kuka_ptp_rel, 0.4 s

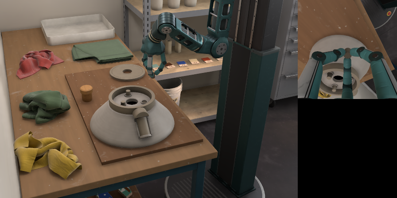R joints 6 -5 131 -40 -106 -128, 333 -97 976, 0 -1 -100, -23 97 -1, 13, tips 0 -14 152, 13 8 152, -13 8 152. Torso joints 788. Base. Camera 1088 1117 1673, -45 -74 -50, -86 52 0

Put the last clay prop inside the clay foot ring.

PTP_REL {A1 -9.73, A2 5.69, A3 -2.64, A4 3.48, A5 1.67, A6 -7.51}
GRIP(0.0)
